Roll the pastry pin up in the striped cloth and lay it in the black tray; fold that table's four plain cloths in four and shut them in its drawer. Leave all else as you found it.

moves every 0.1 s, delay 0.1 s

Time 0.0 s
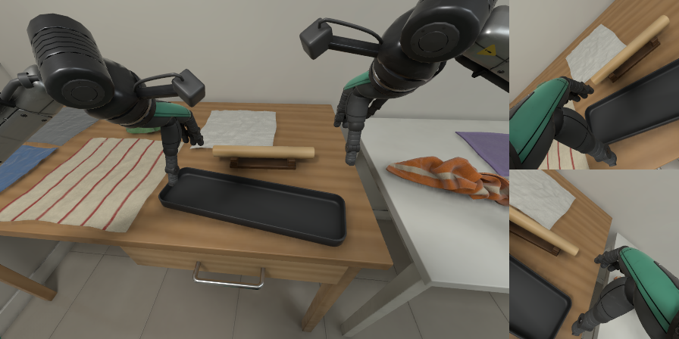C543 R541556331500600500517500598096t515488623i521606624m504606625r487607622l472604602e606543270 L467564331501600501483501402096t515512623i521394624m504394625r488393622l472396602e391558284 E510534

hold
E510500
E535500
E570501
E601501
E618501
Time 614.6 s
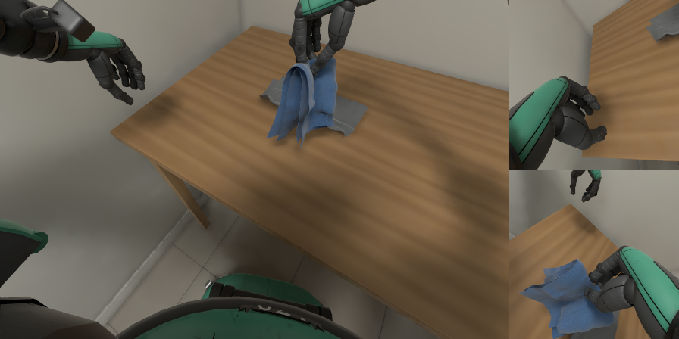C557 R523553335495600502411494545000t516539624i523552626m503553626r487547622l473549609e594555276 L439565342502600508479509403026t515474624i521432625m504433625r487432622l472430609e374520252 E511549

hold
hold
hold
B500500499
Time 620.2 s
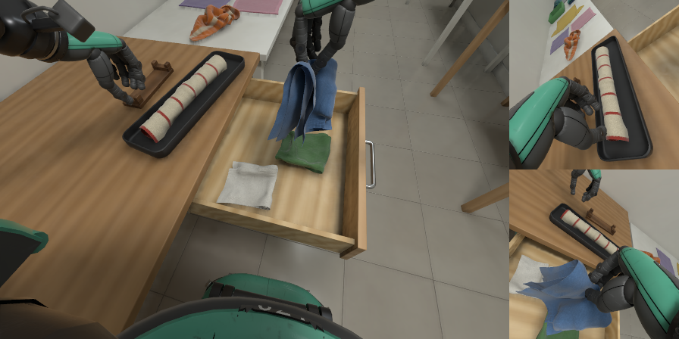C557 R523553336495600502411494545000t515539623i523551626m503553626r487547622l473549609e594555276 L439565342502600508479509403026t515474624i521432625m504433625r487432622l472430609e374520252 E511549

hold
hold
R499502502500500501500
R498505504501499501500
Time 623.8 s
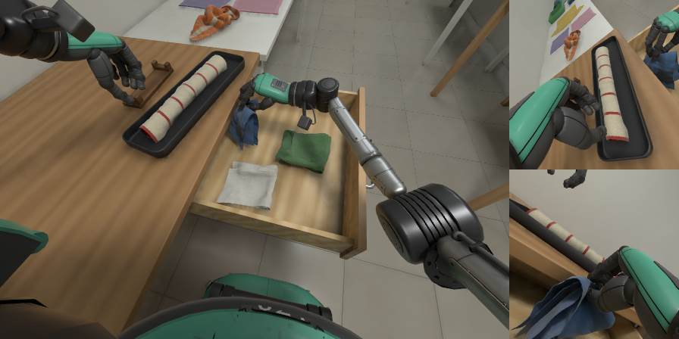C557 R492601371435572523432430524000t515539623i523551626m503553626r487547622l473549609e560579276 L439565342502600508479509403026t515474624i521432625m504433625r487432622l472430609e374520252 E511549

hold
hold
hold
hold
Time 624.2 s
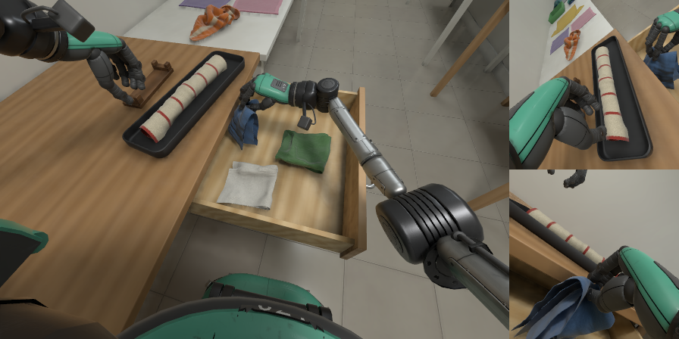C557 R492601371435572523432430524000t515539623i523551626m503553626r487547622l473549609e560579276 L439565342502600508479509403026t515474624i521432625m504433625r487432622l472430609e374520252 E511549

hold
hold
hold
hold
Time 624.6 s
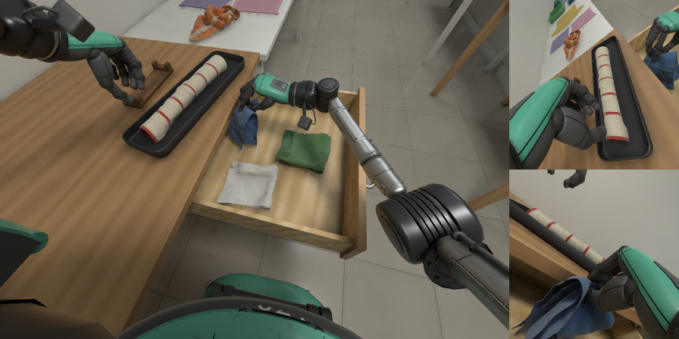C557 R492601371435572523432431524000t515539623i523551626m503553626r487547622l473549609e560579276 L439565342502600508479509403026t515474624i521432625m504433625r487432622l472430609e374520252 E511549

hold
hold
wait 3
R500500500500500499500
R500501500
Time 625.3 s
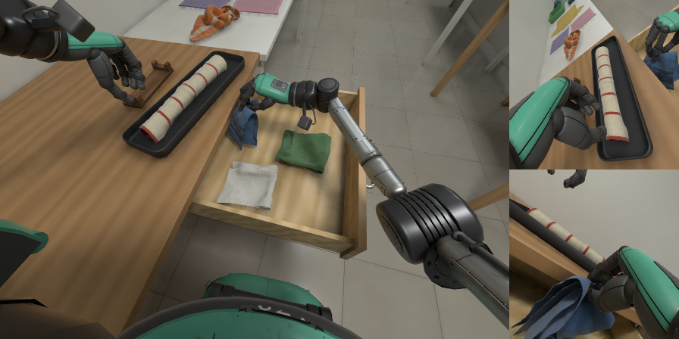C557 R492602371435572523432431524000t515539623i523551626m503553626r487547622l473549609e560579276 L439565342502600508479509403026t515474624i521432625m504433625r487432622l472430609e374520252 E511549

R500502500499500498500
R500503500499500497500
R500504501499500496500
R500506501499501495500
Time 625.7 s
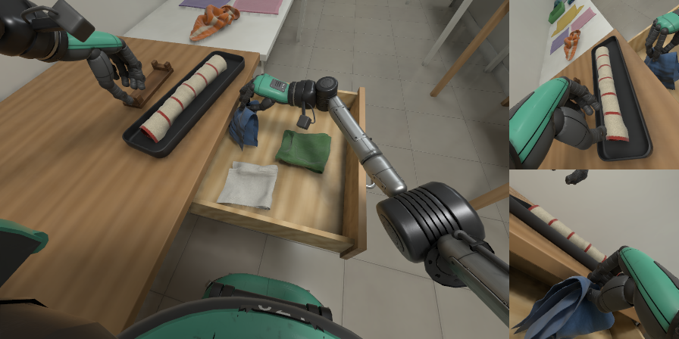C557 R492603371438575522429434525000t515539623i523551626m503553626r487547622l473549609e560579277 L439565342502600508479509403026t515474624i521432625m504433625r487432622l472430609e374520252 E511549

R499506500498501495500
R500505500498500495500
R500505500498500494500
R501504500498500494500
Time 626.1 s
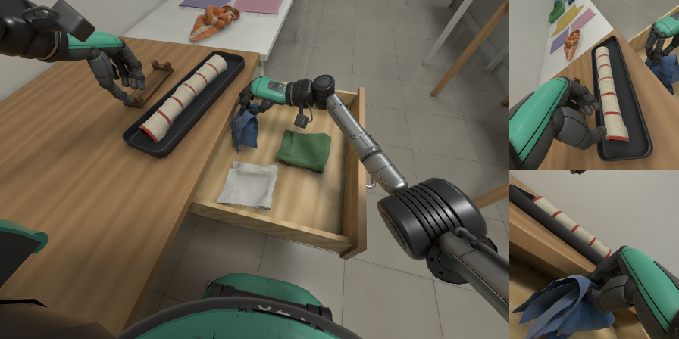C557 R492606371444580520425440527000t515539623i523551626m503553626r487547622l473549609e561577278 L439565342502600508479509403026t515474624i521432625m504433625r487432622l472430609e374520252 E511549

R502504499498500495500
R503504499498500495500
R504504498498500494500
R507504497498499494500
